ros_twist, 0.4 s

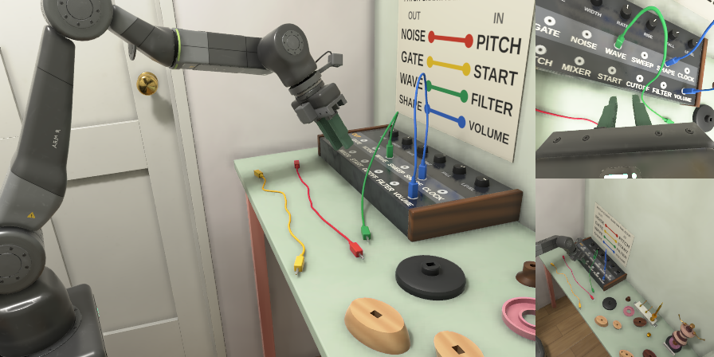R 703 -102 114, 40 -26 -88, 6 -95 31, 25. Base. Camera 199 -816 401, 39 84 -38, 89 -45 -8

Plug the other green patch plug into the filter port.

twist: {linear: {x: -0.046, y: -0.100, z: -0.016}, angular: {x: -0.16, y: 0.59, z: 0.43}}
gripper: {position: 0.026}
cmd_vel: {linear: {x: 0.000, y: 0.000}, angular: {z: 0.000}}
